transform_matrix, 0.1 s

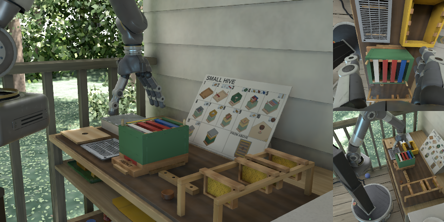R 538 -155 195, 3 -2 -100, 81 -59 3, 152, tips 0 -93 176, 30 90 178, 0 90 178, -30 91 178. Base. Camera -542 -611 445, 93 30 -23, 30 -95 0
matrix: 0.588 0.809 0.026 0.538 0.809 -0.587 -0.021 -0.155 -0.002 0.033 -0.999 0.195; gripper: 0.152; thumb: 0.000 -0.093 0.176; index: 0.030 0.090 0.178; middle: 0.000 0.090 0.178; ring: -0.030 0.091 0.178
base: 0.000 0.000 0.000

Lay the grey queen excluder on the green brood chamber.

matrix: 0.587 0.810 0.016 0.541 0.810 -0.587 -0.008 -0.108 0.003 0.018 -1.000 0.178; index: 0.030 0.091 0.178
